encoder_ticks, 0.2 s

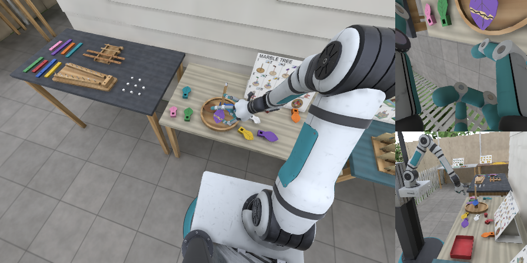R joints -1 30 124 -111 -42 -86, 516 162 938, 12 62 -77, -86 -32 -39, 93, tips 0 -107 139, 35 -12 147, -12 -17 93, -22 30 147, -97 -32 140. Torso joints 721. Camera 5 202 1649, 47 11 -88, 23 -97 0
2042,2385,3454,788,1572,1065,93,0,-107,139,35,-12,147,-12,-17,93,-22,30,147,-97,-32,140,721

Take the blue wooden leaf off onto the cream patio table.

2118,2467,3353,765,1473,975,94,0,-106,139,35,-12,147,-12,-17,93,-22,30,147,-97,-32,140,721
